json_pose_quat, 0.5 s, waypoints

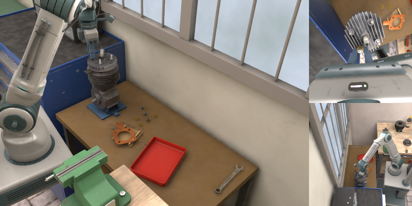R 415 229 278, -1 1 -100, -21 -98 0, 22. Base. Camera -38 -881 943, 45 65 -61, 83 -56 2
{"arm": {"position": [0.415, 0.229, 0.278], "rotation": [0.002, -0.994, 0.106, 0.004], "gripper": 0.022}, "base": [0.000, 0.000, 0.000]}

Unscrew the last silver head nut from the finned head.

{"arm": {"position": [0.416, 0.229, 0.278], "rotation": [0.002, -0.783, 0.622, 0.003]}}
